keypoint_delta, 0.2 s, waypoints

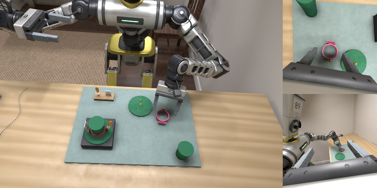R -243 376 532, 99 7 -7, -7 -6 -100, 110. L 146 655 399, -11 91 -39, -97 0 26, 80. Base. Camera 1567, 5 81 59, 100 -7 0

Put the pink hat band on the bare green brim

L491532498508500486512499506 B500500500
